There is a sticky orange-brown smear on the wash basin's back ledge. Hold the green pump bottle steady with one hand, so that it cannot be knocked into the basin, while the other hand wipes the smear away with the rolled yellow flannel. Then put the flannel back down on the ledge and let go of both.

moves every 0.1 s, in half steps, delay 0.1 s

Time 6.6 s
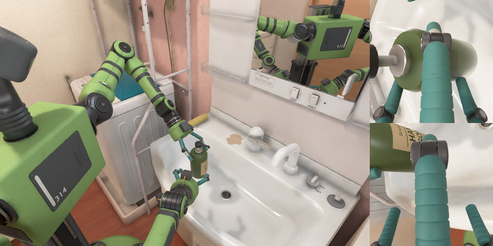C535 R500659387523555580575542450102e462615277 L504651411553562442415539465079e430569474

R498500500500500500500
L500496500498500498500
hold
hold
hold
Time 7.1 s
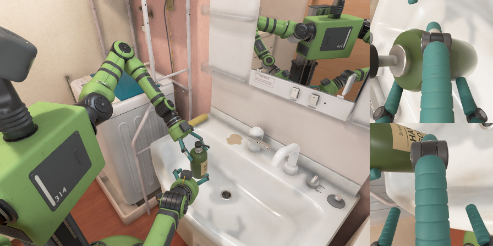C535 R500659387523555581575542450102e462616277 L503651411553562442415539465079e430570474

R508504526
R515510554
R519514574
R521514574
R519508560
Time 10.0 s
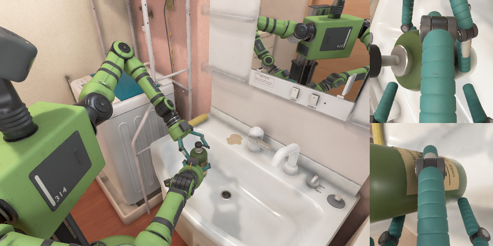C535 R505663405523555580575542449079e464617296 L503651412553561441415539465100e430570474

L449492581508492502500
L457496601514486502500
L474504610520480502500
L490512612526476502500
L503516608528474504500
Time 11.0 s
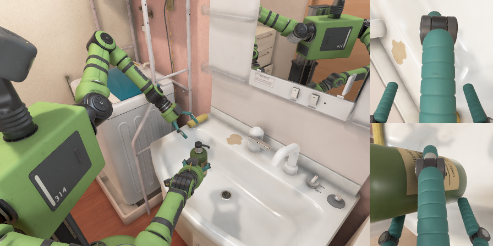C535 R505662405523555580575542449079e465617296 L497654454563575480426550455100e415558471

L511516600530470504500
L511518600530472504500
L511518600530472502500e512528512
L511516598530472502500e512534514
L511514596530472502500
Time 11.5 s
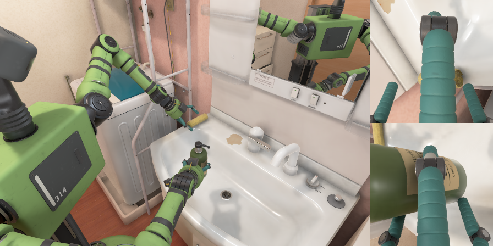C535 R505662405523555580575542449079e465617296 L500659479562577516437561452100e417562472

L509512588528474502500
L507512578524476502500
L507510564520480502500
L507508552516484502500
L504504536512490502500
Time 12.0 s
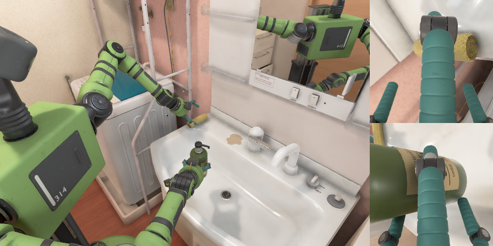C535 R505662405523555580575542449079e464617296 L502661497556573540444569453100e422569475

hold
hold
hold
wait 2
L510518510500500500470
L522536520
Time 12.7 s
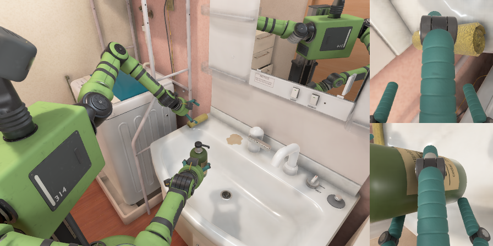C535 R505662405523555580575542449079e464617296 L503662501554571546446571454100e424571475

L528548528
L530546528
L524538522
L518528516
L508516508
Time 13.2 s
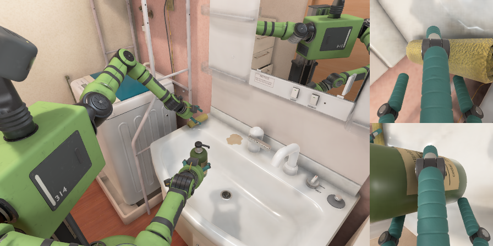C535 R505663405523555580575542449079e464617296 L508670506554571546446570454070e431579476

L502506504
hold
hold
hold
hold
L500500500500500500460
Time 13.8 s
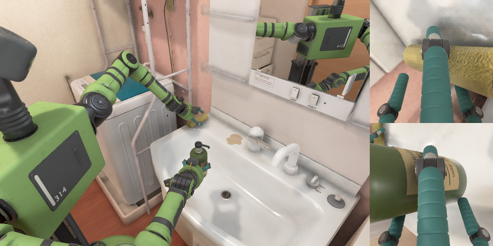C535 R505662405523555580575542449079e464617296 L510673508554571546446571454070e433580476

L500500500500500498460
L500498500500500498460
L500498498500500500474
hold
L498500500500500500497
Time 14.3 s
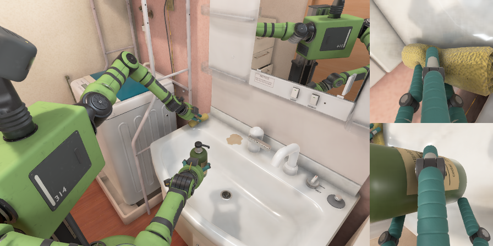C535 R505662405523555580575542449079e464617296 L510673508554571546446571454020e433581476

hold
hold
hold
hold
L514478488
L532460476
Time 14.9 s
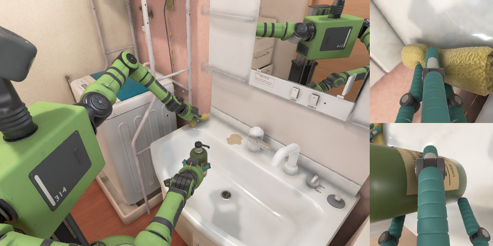C535 R505662405523555580575542449079e464617296 L510673508554571546446571454019e433581476

L555454457
L571466443
L585484433
L591498429
L591504431
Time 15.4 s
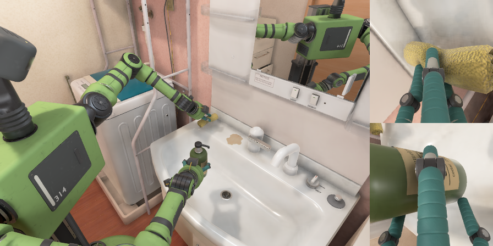C535 R505662405523555580575542449079e464617296 L524666496554571546446571454019e437582476

L587506433
L577504439500502500500
L565504447
L551502457
L540502467
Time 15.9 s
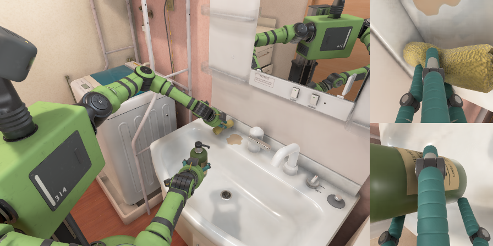C535 R505662405523555580575542449079e464617296 L542668482554571545445570454019e450595472

L524500482
hold
hold
hold
hold
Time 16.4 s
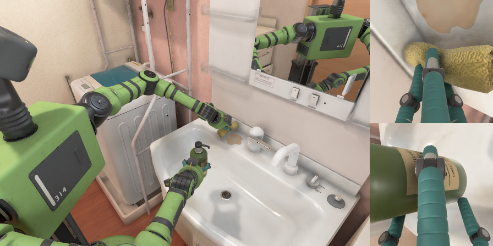C535 R505662405523555580575542449079e464617296 L547668479554571545446570455019e454599470

hold
hold
L498500500
hold
hold
hold
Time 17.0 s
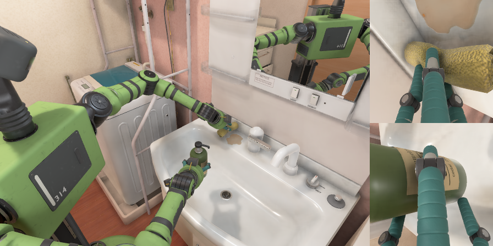C535 R505662405523555580575542449079e464617296 L546668479554571545446570455019e454599470

L496514498
L496528496
L496536496
L500528494
L512518482
L528508464500502500500
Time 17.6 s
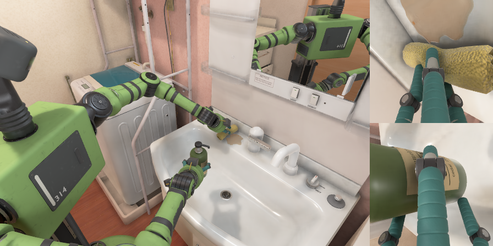C535 R505662405523555580575542449079e464617296 L546673479554571545446570455019e455601469

L543500447500504500500
L551500437500506500500
L553498435
L549500439500504500500e544522465
L543498447500504500500
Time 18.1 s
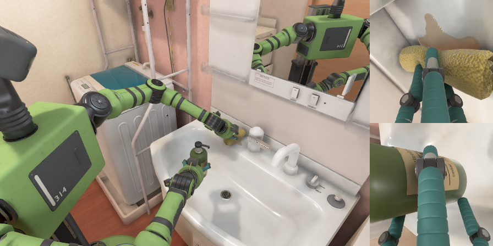C535 R505662405523555580575542449079e464617296 L554674469555571544444570456019e462607463

L531498462
L506498492
L478500524500498498500
L457500551
L449500561500496498500
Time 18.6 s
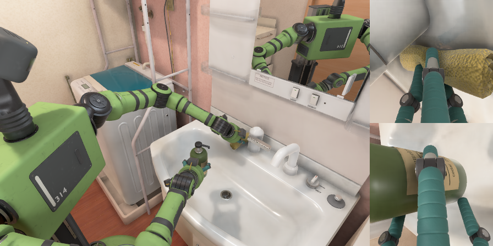C535 R505662404523555580575542449079e465617296 L560674462556571543444570457019e466609460

L447498563500496500500
L449500561500496500500
L455500553500496500500
L461498545500496500500
L465486538
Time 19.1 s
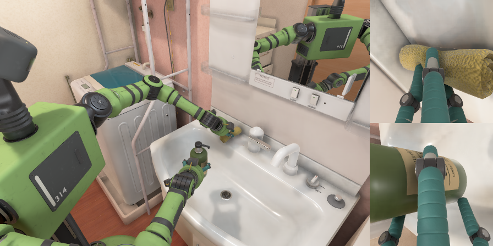C535 R505662405523555580575542449079e465617296 L548674475555570545446571455019e457603467

L463474539500498502500
L451466551
L439466563
L425474575
L421484581
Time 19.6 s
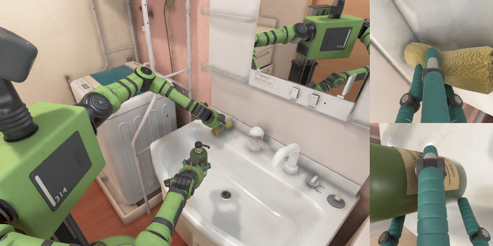C535 R505662405523555580575542450079e465617296 L538669486554571546446571455019e448594473

L421494581
L425500575
L437510563
L449520553
L466530534
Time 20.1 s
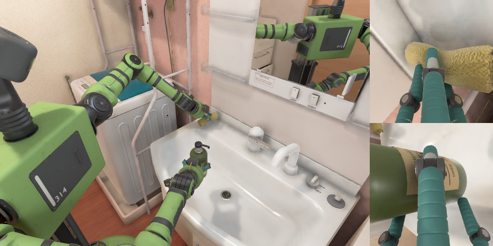C535 R505662405523555580575542449079e465617296 L522668504554571545446571455019e437582475

L478532522
L490522508
hold
hold
hold
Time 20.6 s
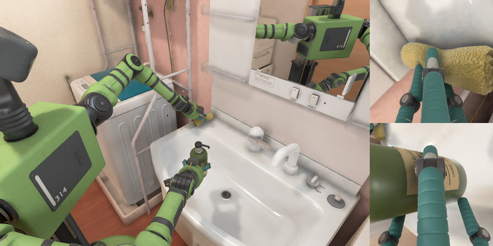C535 R505662405523555580575542449079e465617296 L517674509554571545446571454019e437583476

L500500498
L500500498500500500540
L500496500500500500540
L500490500500500500540
L498490500500500500540
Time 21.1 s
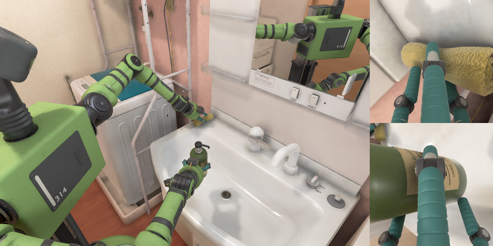C535 R505662405523555580575542449079e465617296 L517673509554571545446571454043e437583476

L498494500500500500538
L498498500
L498496498
L490482492
L478464480
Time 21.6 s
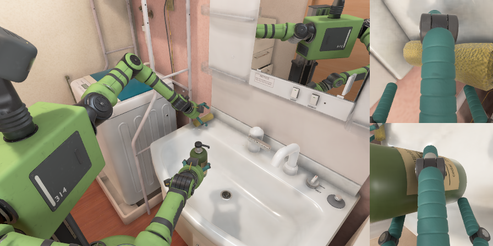C535 R505662405523555580575542449079e465617296 L517672509554571545446571455102e437582476

L465446460496504498500e452452501
L459438441492508498500e442442497
L461446421484516498500e442442493
L467462406476524498500e450446489
L475476396470528498500e460454489
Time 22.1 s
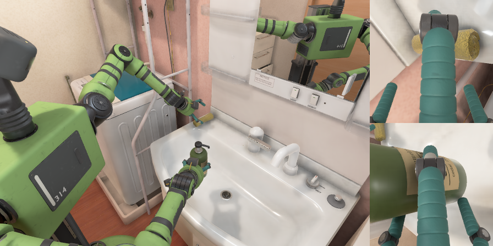C535 R505662405523555580575542449079e464617296 L510662499557572540444569454102e427572475

L477482394468530498500
L477484392468530498500
L477484394470530498500
L477484394470530498500
L477484394470530498500
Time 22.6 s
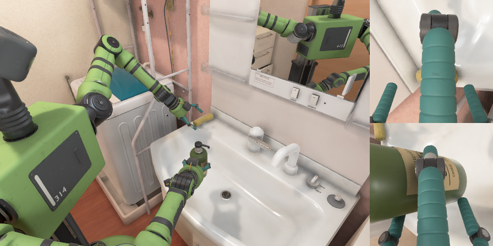C535 R505662405523555580575542449079e464617296 L504657475563577509435559453102e419562473

L475484394468528498500
L477484394468528496500
L475482394468528496500
L475482396470530496500
L475482400472530498500
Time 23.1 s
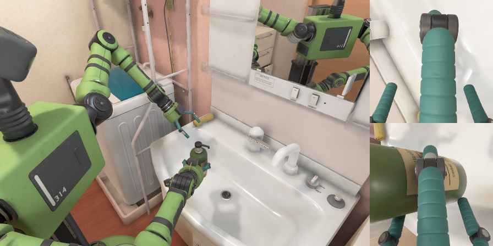C535 R505662405523555580575542449079e464617296 L498653451563574476425549455102e417558471

L477484404472528498500
L479486412474524498500
L481488424478520498500
L485488438482518498500
L489490454486514498500
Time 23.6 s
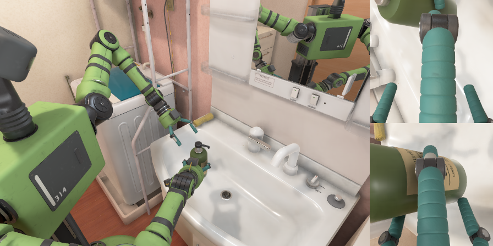C535 R505662405523555580575542449079e464617296 L493650430556565449417541462102e418558471

L494494472
L496498486496504500500
hold
hold
hold
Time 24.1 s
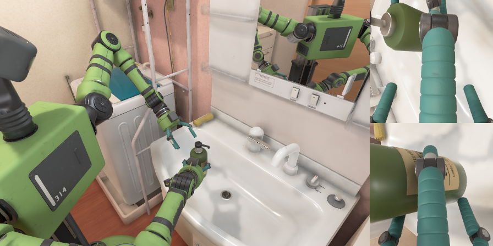C535 R505662405523555580575542449079e464617296 L492648424553562441415540465102e420559471

L518504480
L537510461
L549514445
L549514447
L541510455
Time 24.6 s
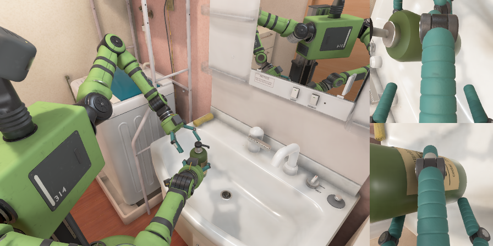C535 R505662405523555580575542449079e464617296 L497650418553562441415539465102e424563473

L532506468
L518502482
hold
hold
hold
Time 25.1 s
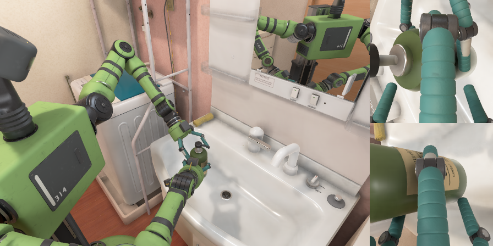C535 R505662405523555580575542449079e464617296 L504652411553562441415539465102e431569474

L498500498500500500466
hold
hold
hold
hold
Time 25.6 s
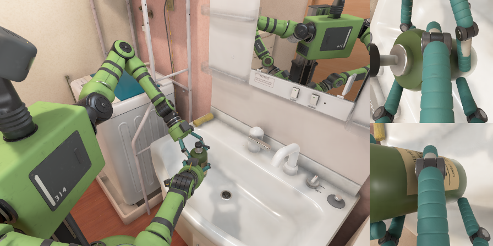C535 R505663404523555580575542449079e464617296 L504652411553562442415539465079e431569474

hold
R500496500502500500523
L500500500
hold
hold
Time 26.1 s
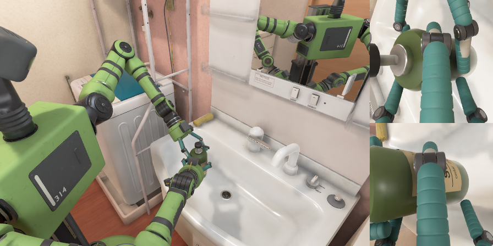C535 R505662405523554581575542450097e465617296 L503652411552562442415539465079e431569474

hold
hold
R496498488
R490494468
R483490446
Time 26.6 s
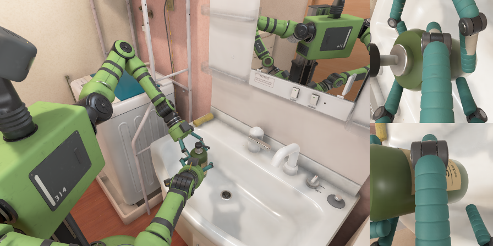C535 R505662404523554581575542450102e464617295 L504652411552562442415539465079e432569474

R479488432
R479488430 L504494514500494500500
R481488436 L513494540500484500500
R483490448 L523494570500472498500
R485492458 L529494592498464498500
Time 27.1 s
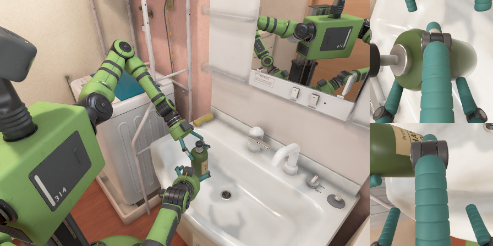C535 R501660390524554581575542450102e462616280 L505652414554562444416539462079e430568474

R488494470 L533492602498460498500
L533492604500458500500
L533492604500458500500
L533490604500458500500
L533490606500458498500
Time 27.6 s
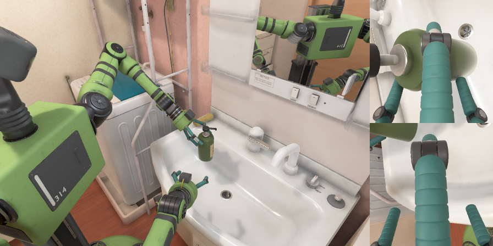C535 R499658384523554581575542450102e461615274 L512651436569562463432539438079e422571475

L531490606500458498500
L531492606500460500500
L531492606500460500500
L533490604502460500500
R500500498 L531490604502458498500
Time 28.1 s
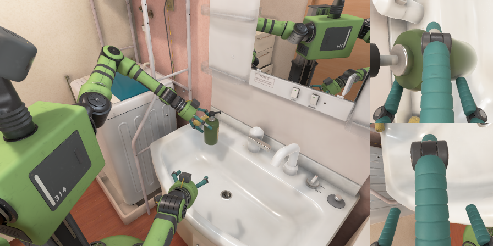C535 R499658384523554581575542450102e461615274 L520649460577562487455539420079e419574476

L531490604500458498500
L531492604500458498500
L529500600500460498500
L529512588502466498500
L523528570502474500500
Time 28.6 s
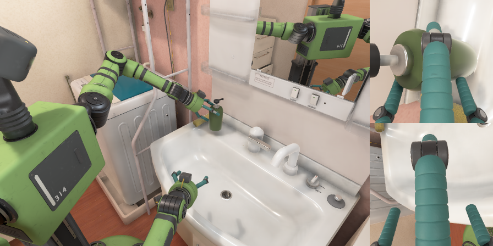C535 R499658384523554581575542450102e461615274 L528649484578562512484539409079e422580477

L519538546502484500500
L512540524500492500500
L506534510500496498500
L502520502
L498508500
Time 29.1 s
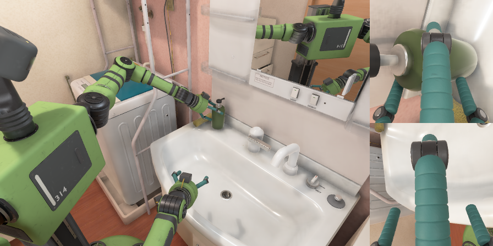C535 R499659384523555581575542450102e461615274 L532656495575562523495539408079e429586477

hold
hold
hold
hold
L500500498500500500523
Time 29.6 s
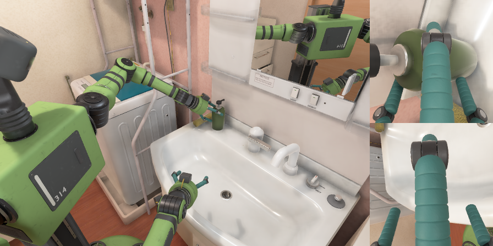C535 R499658384523554581575542450102e461615274 L532658495575562523496539408079e429587477

hold
hold
hold
hold
hold
